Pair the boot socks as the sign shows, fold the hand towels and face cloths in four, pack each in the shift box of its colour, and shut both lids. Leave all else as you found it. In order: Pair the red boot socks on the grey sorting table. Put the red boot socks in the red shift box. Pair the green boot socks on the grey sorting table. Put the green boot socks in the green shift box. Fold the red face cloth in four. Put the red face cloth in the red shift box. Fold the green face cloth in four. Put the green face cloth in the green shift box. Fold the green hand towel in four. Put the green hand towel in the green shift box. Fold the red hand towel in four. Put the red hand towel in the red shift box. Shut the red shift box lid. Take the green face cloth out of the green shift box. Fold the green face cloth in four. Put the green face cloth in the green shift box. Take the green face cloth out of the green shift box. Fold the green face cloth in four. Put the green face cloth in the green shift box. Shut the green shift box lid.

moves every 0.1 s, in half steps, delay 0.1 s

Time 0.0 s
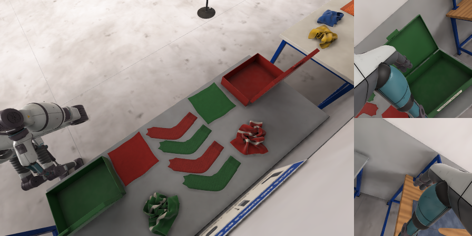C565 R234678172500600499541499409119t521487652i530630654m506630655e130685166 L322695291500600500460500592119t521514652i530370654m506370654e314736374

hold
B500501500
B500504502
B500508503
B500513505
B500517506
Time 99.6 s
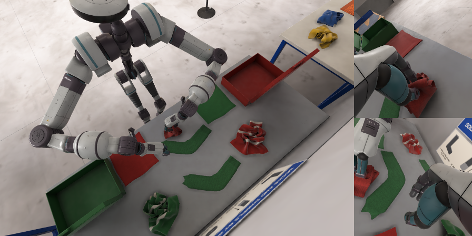C565 R452748314500600500600500503040t521528653i530588654m506588654e313696322 L470771363499600499593501537011t522459653i530430655m506426654e549724468

hold
L500494500
L500484502
L502474502500498500500
L503470504500496500500
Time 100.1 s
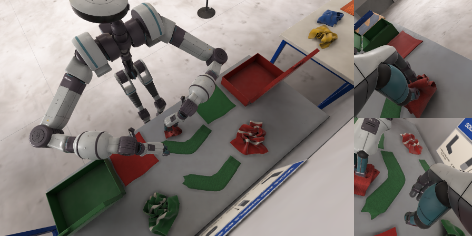C565 R452748314500600500600500503040t521528653i530588654m506588654e313696322 L470768364499600499593501538011t522459653i530430655m506426654e550723468

L507468507500496502500
L509470507502496502500
L515472510502496500500
L519476513500496498500
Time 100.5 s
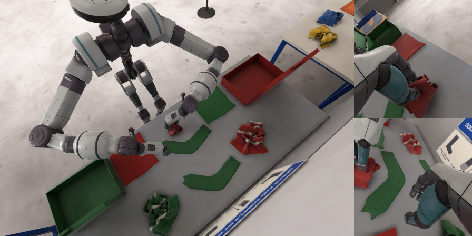C565 R452748314500600500600500503040t521528653i530588654m506588654e313696322 L472762365498600500591502541011t522459653i530430655m506426654e551720470

L520480515500496498500e514478520
L520484515500496498500
L522486515
L520492515502498500500
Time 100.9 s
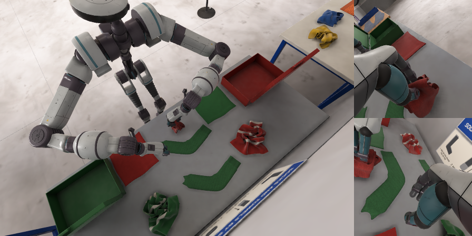C565 R452748314500600500600500503040t521528653i530588654m506588654e313696322 L477758369500600500590500543011t522459653i530430655m506426654e554717474

L515494512502498500500
L511498508
hold
hold
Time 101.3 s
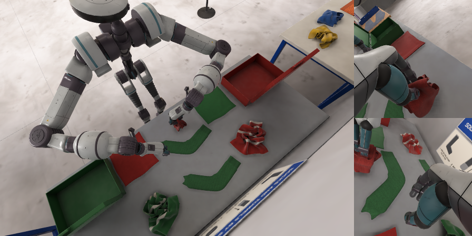C565 R452748314500600500600500503040t521528653i530588654m506588654e313696322 L479757370500600500590500544011t522459653i530430655m506426654e555716477

hold
hold
hold
hold
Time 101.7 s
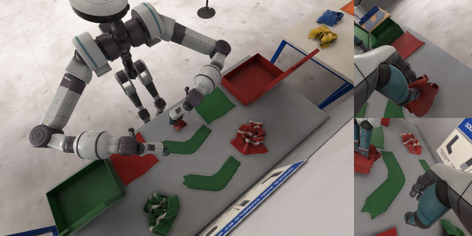C565 R452748314500600500600500503040t521528653i530588654m506588654e313696322 L479757370500600500590500544011t522459653i530430655m506426654e555716477

hold
L500498500
hold
hold
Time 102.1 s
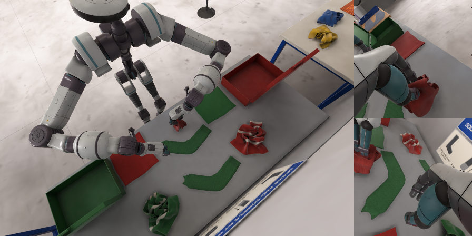C565 R452748314500600500600500503040t521528653i530588654m506588654e313696322 L479757370500600500590500544011t522459653i530430655m506426654e555716477

L500500500500498500500
hold
hold
hold
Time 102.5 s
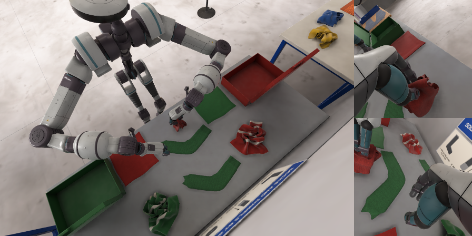C565 R452748314500600500600500503040t521528653i530588654m506588654e313696322 L479757370500600500590500545011t521459653i530430655m506426654e555716477

hold
hold
hold
hold
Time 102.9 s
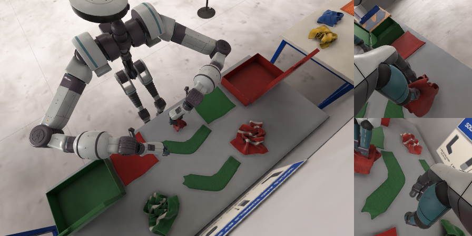C565 R452748314500600500600500503040t521528653i530588654m506588654e313696322 L479757370500600500590500545011t521459653i530430655m506426654e555716477

hold
hold
hold
L515492508
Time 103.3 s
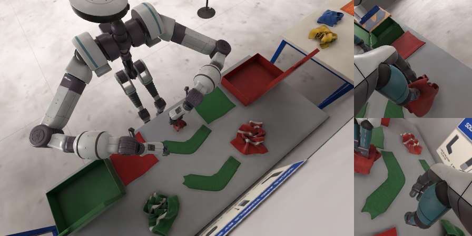C565 R452748314500600500600500503040t521528653i530588654m506588654e313696322 L479757370500600500590500545011t521459653i530430655m506426654e555716477

L532484516500496500500
L549474525500492500500
L561470530500492500500
L566468533500492500500
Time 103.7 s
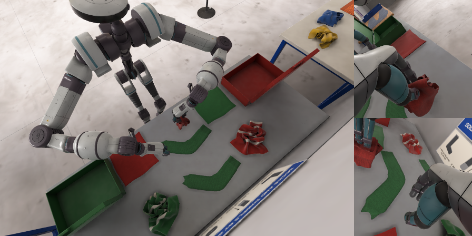C565 R452748314500600500600500503040t521528653i530588654m506588654e313696322 L488752375500600500587500548011t521458653i530430655m506426654e557711486

L566470535500492500500
L566472537500490500500e514460564
L568472537500490500500
L567474539500492498500
